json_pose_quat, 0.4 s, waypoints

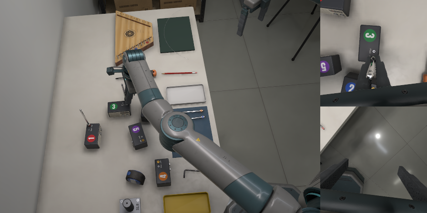R 721 -335 212, 0 0 -100, 0 -100 0, 128. L 852 272 71, 9 21 -97, 92 -38 0, 10. Camera 228 550 1126, 41 -30 -86, -64 -77 -4
{"right": {"position": [0.721, -0.335, 0.212], "rotation": [0.000, -1.000, 0.000, 0.001], "gripper": 0.128}, "left": {"position": [0.852, 0.272, 0.071], "rotation": [0.065, -0.826, -0.551, -0.098], "gripper": 0.010}}

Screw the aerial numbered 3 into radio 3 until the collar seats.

{"right": {"position": [0.721, -0.334, 0.212], "rotation": [-0.001, -1.000, 0.001, 0.000]}, "left": {"position": [0.846, 0.277, 0.067], "rotation": [0.021, -0.981, -0.156, -0.114], "gripper": 0.000}}
